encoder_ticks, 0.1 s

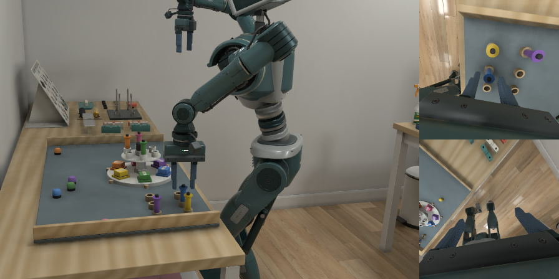R joints 139 42 -109 106 -52 96 -120, 378 -174 389, 0 0 -100, 0 -100 0, 110. L joints 57 133 -100 125 -90 50 -73, 104 529 78, 0 0 -100, 89 46 0, 40. Torso joints 401. Base. Camera -329 1688 557, 29 -92 -27, -95 -31 4
3627,2526,810,3253,1454,3138,680,110,2698,3563,915,3470,1025,2614,1219,40,401,0,0,2048

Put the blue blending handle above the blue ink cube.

3626,2527,810,3254,1453,3137,680,110,2708,3552,897,3466,1007,2606,1230,40,402,0,0,2048
